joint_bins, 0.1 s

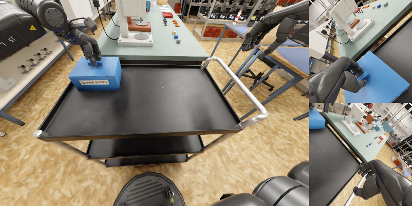R joints 150 82 -94 99 96 -97 14, 427 -451 1082, -1 0 -100, 100 9 0, 40, tips 15 19 124, 21 75 125, 4 74 126, -13 75 122, -28 77 109. L joints 113 27 -84 72 -101 70 -152, 677 104 956, -1 0 -100, -94 33 1, 11, tips 16 -31 125, 21 -59 125, 4 -57 125, -12 -54 122, -27 -53 109. Torso joints 156. Base. Head -16 40. Camera 177 -25 1226, 59 -21 -78, -26 -96 5

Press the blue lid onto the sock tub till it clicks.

128 128 128 128 128 128 128 106 128 128 128 128 128 128 128 128 128 128 128 128 128 128 128 128 128 128 128 128 128 128 0 128 128 128 128 128 128 128 128 128 128 128 128 128 128 128 128 128 128 128 128 128
